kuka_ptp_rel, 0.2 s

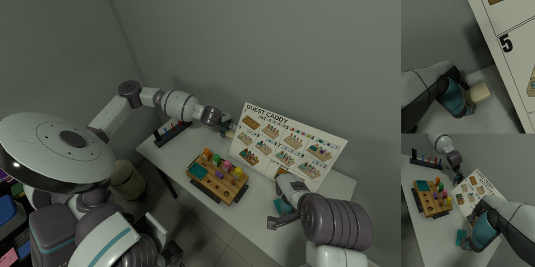R joints 147 101 -84 125 108 -78 -7, 497 -456 1035, -1 0 -100, 83 56 -1, 32, tips 22 21 153, 21 95 155, 9 54 93. L joints 130 25 -99 102 54 -84 95, 802 -27 824, 1 0 -100, -97 -23 -1, 24, tips 21 -26 153, 23 -86 154, 9 -54 91. Torso joints 279. Camera 221 -454 1634, 45 50 -74, 63 -76 -13

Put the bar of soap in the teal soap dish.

R: PTP_REL {A1 0.03, A2 0.04, A3 0.04, A4 0.05, A5 0.02, A6 -0.03, A7 0.03}
R: GRIP(32.6)
L: PTP_REL {A1 0.32, A2 0.34, A3 0.26, A4 0.59, A5 0.25, A6 0.19, A7 -0.81}
L: GRIP(8.0)
L: SET_thumb({thumb_x 0.0, thumb_y -9.1, thumb_z -2.1})
L: SET_index({index_x 1.0, index_y 7.8, index_z -2.3})
L: SET_middle({middle_x 0.1, middle_y -0.8, middle_z -1.5})
